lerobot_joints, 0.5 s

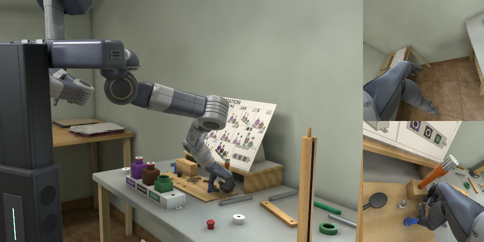R joints 55 72 -121 81 36 -71 120, 489 -392 12, 0 0 -100, 39 -92 0, 8, tips 18 30 106, 18 63 108, 6 43 74, -9 40 66, -21 39 60. L joints 3 80 61 78 -37 -102 -63, 543 457 329, 0 0 -100, -100 0 0, 96, tips 15 12 123, 21 -106 124, 4 -106 125, -13 -107 122, -28 -104 102. Torso joints 641. Base. Camera -936 -930 564, 88 44 -17, 45 -89 0
{"right_j1.pos": 55.5, "right_j2.pos": 71.5, "right_j3.pos": -121.0, "right_j4.pos": 80.7, "right_j5.pos": 35.5, "right_j6.pos": -71.3, "right_j7.pos": 119.7, "right_grip.pos": 8, "right_thumb_x.pos": 17.8, "right_thumb_y.pos": 30.4, "right_thumb_z.pos": 106.4, "right_index_x.pos": 18.1, "right_index_y.pos": 63.4, "right_index_z.pos": 107.7, "right_middle_x.pos": 6.2, "right_middle_y.pos": 43.4, "right_middle_z.pos": 73.8, "right_ring_x.pos": -9.4, "right_ring_y.pos": 39.9, "right_ring_z.pos": 65.8, "right_little_x.pos": -21.0, "right_little_y.pos": 38.7, "right_little_z.pos": 59.7, "left_j1.pos": 3.2, "left_j2.pos": 80.4, "left_j3.pos": 61.0, "left_j4.pos": 78.1, "left_j5.pos": -36.7, "left_j6.pos": -101.8, "left_j7.pos": -62.8, "left_grip.pos": 100, "left_thumb_x.pos": 15.1, "left_thumb_y.pos": 12.0, "left_thumb_z.pos": 123.1, "left_index_x.pos": 21.1, "left_index_y.pos": -105.7, "left_index_z.pos": 124.2, "left_middle_x.pos": 4.0, "left_middle_y.pos": -106.2, "left_middle_z.pos": 125.3, "left_ring_x.pos": -12.5, "left_ring_y.pos": -106.9, "left_ring_z.pos": 121.5, "left_little_x.pos": -28.1, "left_little_y.pos": -104.4, "left_little_z.pos": 102.2, "t1.pos": 641.2, "forward.pos": 0.0, "left.pos": 0.0, "turn_left.pos": 0.0}

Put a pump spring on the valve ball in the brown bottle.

{"right_j1.pos": 55.4, "right_j2.pos": 71.5, "right_j3.pos": -121.0, "right_j4.pos": 80.7, "right_j5.pos": 35.5, "right_j6.pos": -71.3, "right_j7.pos": 119.6, "right_grip.pos": 4, "right_thumb_x.pos": 17.7, "right_thumb_y.pos": 31.1, "right_thumb_z.pos": 105.6, "right_index_x.pos": 18.1, "right_index_y.pos": 58.7, "right_index_z.pos": 107.1, "right_middle_x.pos": 6.2, "right_middle_y.pos": 43.5, "right_middle_z.pos": 74.0, "right_ring_x.pos": -9.5, "right_ring_y.pos": 40.0, "right_ring_z.pos": 65.4, "right_little_x.pos": -21.2, "right_little_y.pos": 39.1, "right_little_z.pos": 59.3, "left_j1.pos": 3.2, "left_j2.pos": 80.4, "left_j3.pos": 61.0, "left_j4.pos": 78.1, "left_j5.pos": -36.7, "left_j6.pos": -101.8, "left_j7.pos": -62.8, "left_grip.pos": 100, "left_thumb_x.pos": 15.1, "left_thumb_y.pos": 12.0, "left_thumb_z.pos": 123.1, "left_index_x.pos": 21.1, "left_index_y.pos": -105.7, "left_index_z.pos": 124.2, "left_middle_x.pos": 4.0, "left_middle_y.pos": -106.2, "left_middle_z.pos": 125.3, "left_ring_x.pos": -12.5, "left_ring_y.pos": -106.9, "left_ring_z.pos": 121.5, "left_little_x.pos": -28.1, "left_little_y.pos": -104.4, "left_little_z.pos": 102.2, "t1.pos": 641.3, "forward.pos": 0.1, "left.pos": -0.2, "turn_left.pos": 0.0}
